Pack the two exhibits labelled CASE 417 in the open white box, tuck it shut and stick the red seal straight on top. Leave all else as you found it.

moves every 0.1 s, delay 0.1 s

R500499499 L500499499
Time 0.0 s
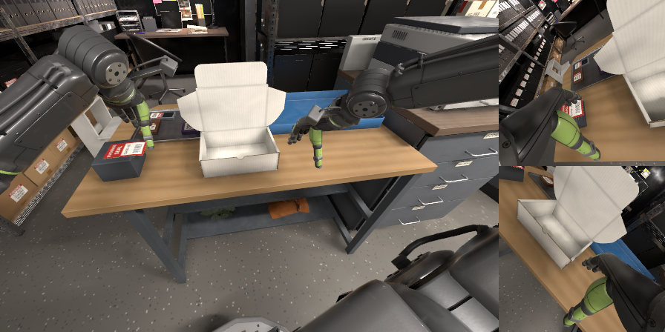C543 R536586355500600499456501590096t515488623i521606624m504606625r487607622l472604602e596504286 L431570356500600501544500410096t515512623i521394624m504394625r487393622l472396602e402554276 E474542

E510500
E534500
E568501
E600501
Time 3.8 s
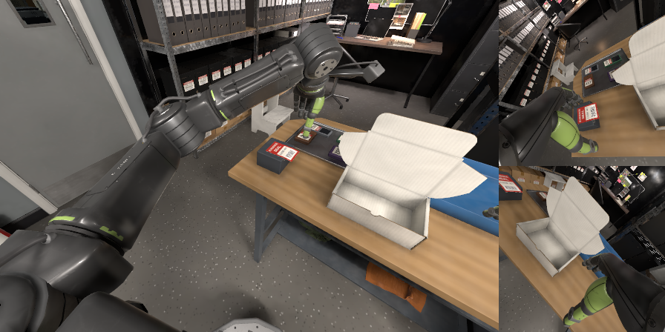C543 R614586290499600500534501594096t515488623i521606624m504606625r487607622l472604602e606504198 L536573368500600500469500405079t515501624i521407626m504406625r488406622l472404607e460555332 E520543

L455518523500494500500t500490501i500504500m500502500r500502500
L454519524500494500500t500499500i500500499m500501500e465511501
L455518524500493500500t500490500i500505500m500504500
L455518523500493500500t500501499i500501500m500501500
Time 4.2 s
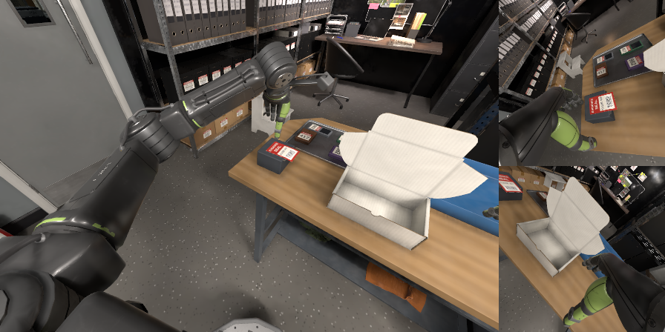C543 R614586290499600500534501594096t515488623i521606624m504606625r487607622l472604602e607504198 L517581379500600500478500402073t515496625i521409625m504408625r488408622l473407608e446561333 E520543

L455518523500493500500t500503499i500499500
L455518523500494500500i500498500
L455518523500494500500
L455518523500493500500t500501500e474506493
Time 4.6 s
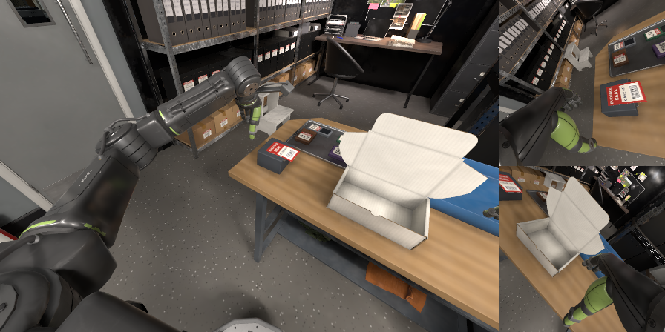C543 R614586290499600500534501594096t515488623i521606624m504606625r487607622l472604602e607504198 L498589389500600500488500401073t515497624i521409625m504409625r488408622l473407608e433566331 E520543

L455518523500493500500e476504493
L455519523500493500500
L455519523500493500500
L455518524500493500500
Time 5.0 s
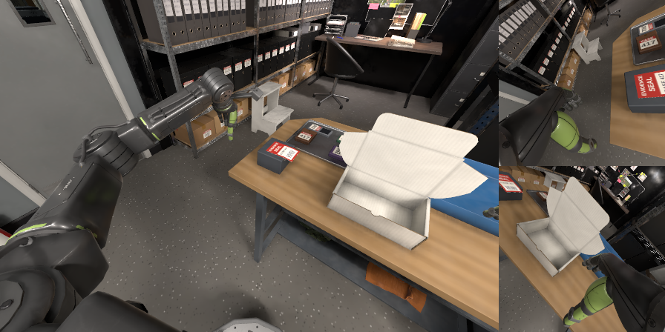C543 R614586290499600500534501594096t515488623i521606624m504606625r487607622l472604602e607504198 L479598399500600500498500400074t515498624i521409625m504409625r488408622l473407608e422569328 E520543

L455518524501494500500
L456518523501494500500
L456517522500493500500
L460516520500494500500
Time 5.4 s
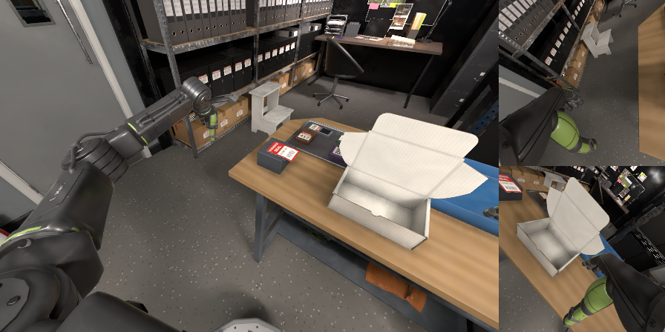C543 R614586290499600500534501594096t515488623i521606624m504606625r487607622l472604602e607504198 L460606410500600500508500400074t515498624i521409625m504409625r488408622l473407608e417571325 E520543

L469512516501496500500e497499499
L480507510501497500500
L491502504
hold
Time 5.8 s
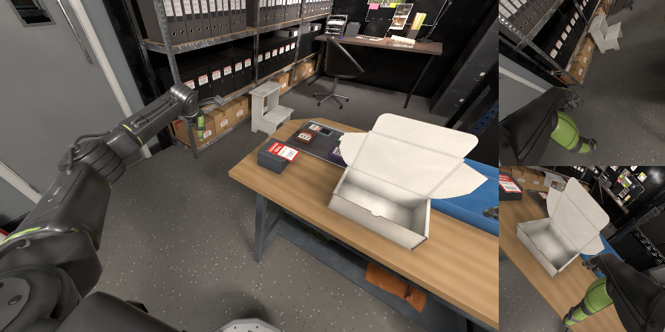C543 R614586290499600500534501594096t515488623i521606624m504606625r487607622l472604602e607504198 L448611416501600500514500401074t515498624i521409625m504409625r488408622l473407608e415572324 E520543

hold
hold
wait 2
L500497498
hold
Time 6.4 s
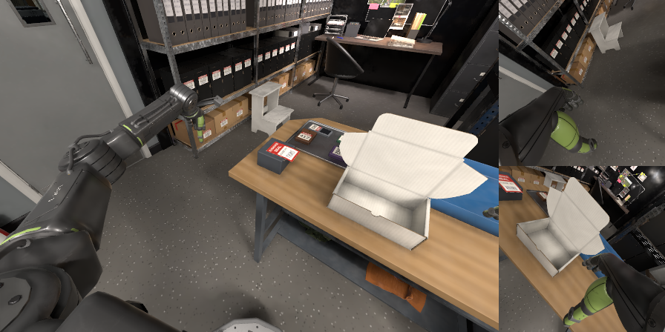C543 R614586290499600500534501594096t515488623i521606624m504606625r487607622l472604602e607504198 L448611416500600500514500401074t515498624i521409625m504409625r488408622l473407608e415572324 E520543

hold
hold
B501500499
B503501492
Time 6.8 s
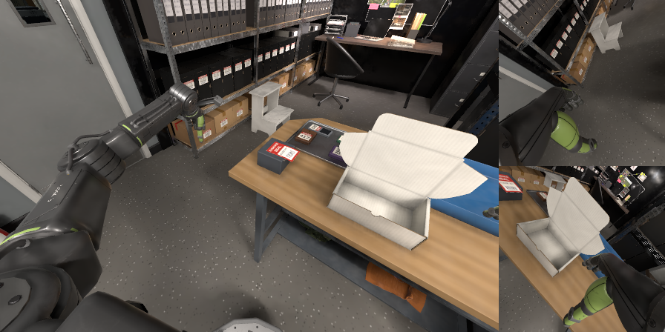C543 R614586290499600500534501594096t515488623i521606624m504606625r487607622l472604602e607504198 L448611416500600500514500401074t515498624i521409625m504409625r488408622l473407608e415572324 E520543

B508502482
B513503470
B518503459
B522504448
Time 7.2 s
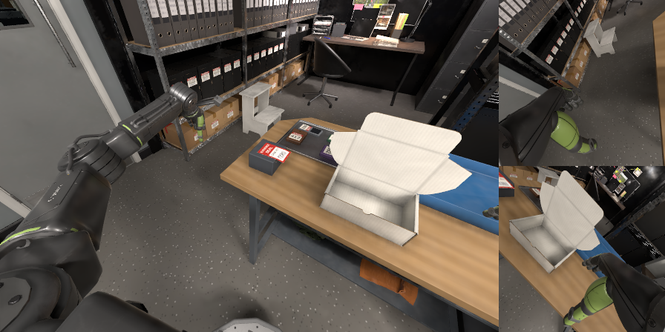C543 R614586290499600500534500594096t515488623i521606624m504606625r487607622l472604602e608504200 L448611416501600500514500401074t515498624i521409625m504409625r488408622l473407608e414572323 E520543

B525504440
B528505434
B531505428
B533505424
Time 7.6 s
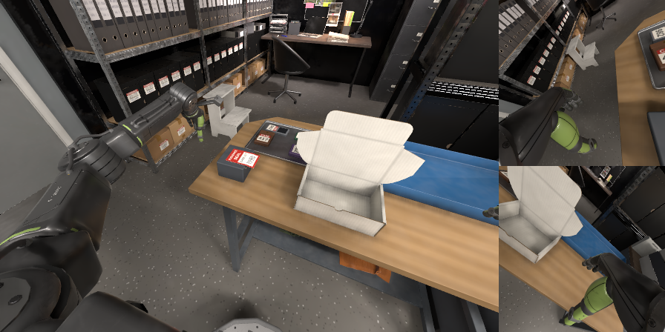C543 R614586290499600500534501594096t515488623i521606624m504606625r487607622l472604602e608504200 L448611416501600500514500401074t515498624i521409625m504409625r488408622l473407608e413572320 E520543

B533505422
B533505422
B533505424
B532505427
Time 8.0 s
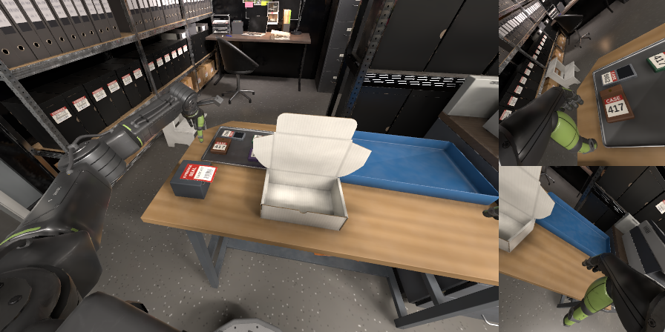C543 R614586290499600500534501594096t515488623i521606624m504606625r487607622l472604602e608504199 L448611416500600500514500401074t515498624i521409625m504409625r488408622l473407608e412572320 E520543

B529505432
B526504438
B522504446
L500498498 B518504456
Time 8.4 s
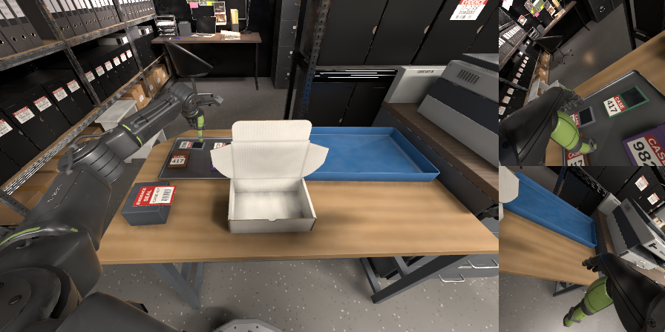C543 R614586290499600500534501594096t515488623i521606624m504606625r487607622l472604602e607504198 L448611415500600500514500401074t515498624i521409625m504409625r488408622l473407608e413572321 E520543

B514503467
B510502477
B505501489
hold
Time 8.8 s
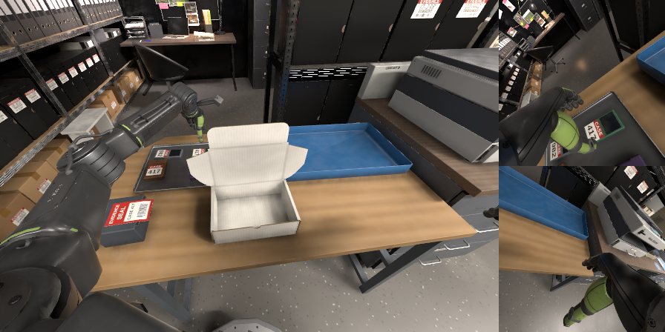C543 R614586290499600500534501594096t515488623i521606624m504606625r487607622l472604602e607504197 L448611415500600500514500401074t515498624i521409625m504409625r488408622l473407608e414572323 E520543

hold
hold
hold
hold
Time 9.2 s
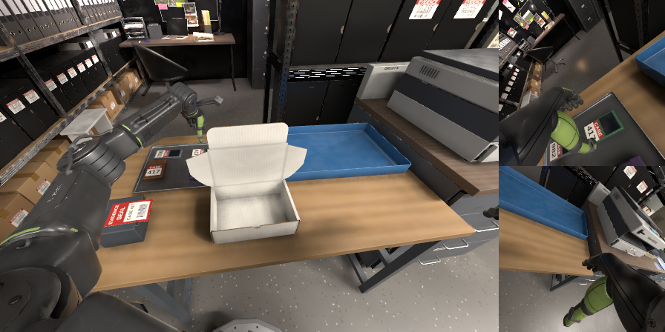C543 R614586290499600500534501594096t515488623i521606624m504606625r487607622l472604602e607504198 L448611416500600500514500401074t515498624i521409625m504409625r488408622l473407608e415572324 E520543

hold
hold
hold
hold
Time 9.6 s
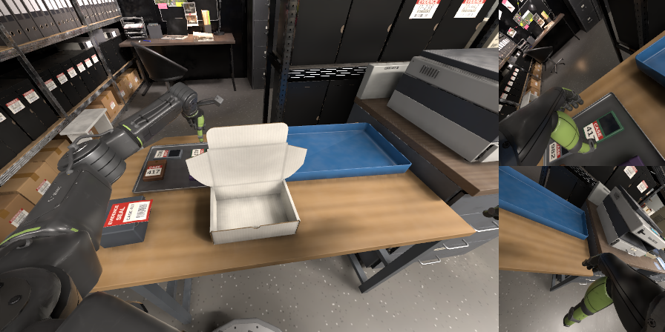C543 R614586290499600500534501594096t515488623i521606624m504606625r487607622l472604602e607504198 L448611416500600500514500401074t515498624i521409625m504409625r488408622l473407608e415572324 E520543

L498512498
L495526497
L493538497
L493541497
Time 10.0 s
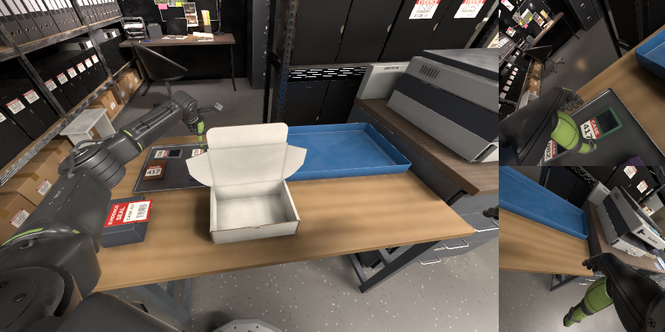C543 R614586290499600500534501594096t515488623i521606624m504606625r487607622l472604602e607504198 L447618415500600500514500401074t515498624i521409625m504409625r488408622l473407608e414574323 E520543

L495539497
L498531498
L500521499
L500513499
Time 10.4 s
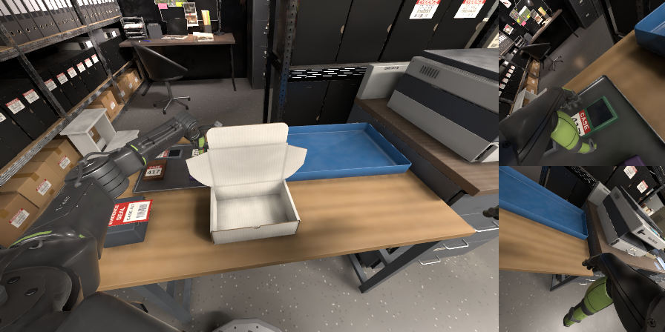C543 R614586290499600500534501594096t515488623i521606624m504606625r487607622l472604602e607504198 L445634415500600500514500401074t515498624i521409625m504409625r488408622l473407608e415581321 E520543

L499506499
hold
hold
Lm500499501
Lt500493500i500506500m500506501r500506500l500505501
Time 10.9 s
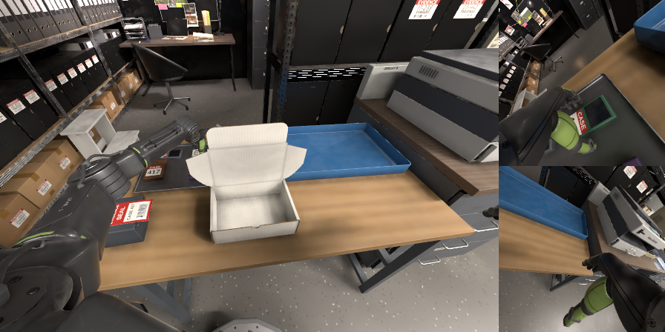C543 R614586290499600500534501594096t515488623i521606624m504606625r487607622l472604602e607504199 L445636415500600501514501401074t515498624i521409625m504409625r488408622l473407608e415582322 E520543

L499501499t500487500i500512500m500512501r500512500l500512501
L499498499t500487500i500512500r500512500l500512501
L500497498t500488500i500512500m500512500r500512500l499508499
Lt500501500i500501500m500499500r500505500l499502499
